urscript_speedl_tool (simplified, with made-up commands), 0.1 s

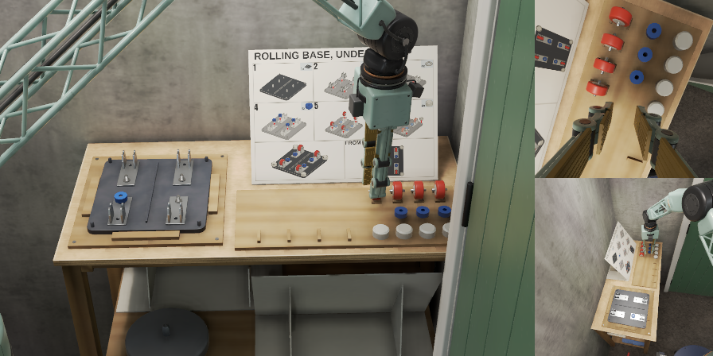R 198 1044 1450, -2 100 0, 21 0 -98, 37. Base. Camera 1145, -1 58 81, 100 2 0

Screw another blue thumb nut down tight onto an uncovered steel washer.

speedl(in_tool([0.154, 0.057, 0.046, 0.04, -0.06, -0.41]), a=5)
rq_move(201)
set_base([0.000, 0.000, 0.00])
